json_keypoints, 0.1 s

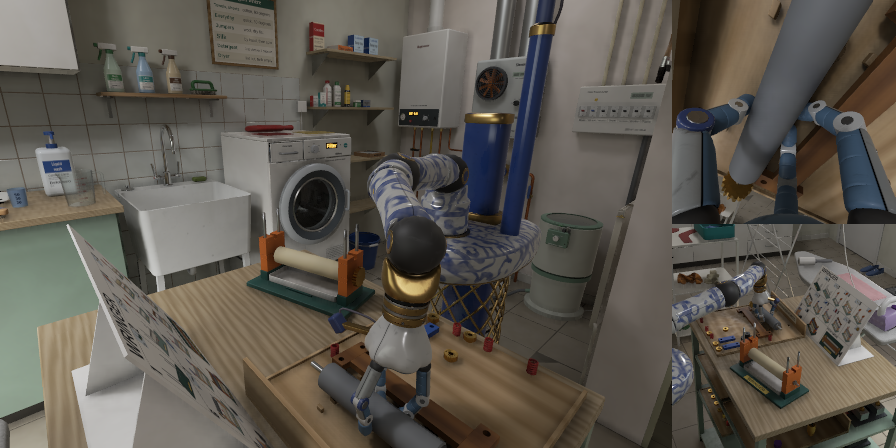R 668 275 31, 14 -2 -99, -99 7 -14, 35, tips 0 -41 148, 18 10 146, -9 12 146. Base. Camera 1005 518 444, -66 -69 -30, -72 69 1
{"arm": {"points": [651.4, 276.9, 149.5, 695.3, 273.2, 34.6, 641.1, 276.9, 26.8], "thumb": [0.0, -40.5, 147.7], "index": [18.3, 9.9, 145.9], "middle": [-9.0, 11.9, 146.4]}, "base": [0.0, 0.0, 0.000]}

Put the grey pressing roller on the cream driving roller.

{"arm": {"points": [649.9, 277.0, 156.2, 686.6, 273.8, 40.2, 647.1, 276.4, 34.5], "thumb": [0.0, -23.4, 142.5], "index": [13.5, 3.2, 144.5], "middle": [-2.6, -1.5, 140.8]}, "base": [0.0, 0.1, 0.000]}
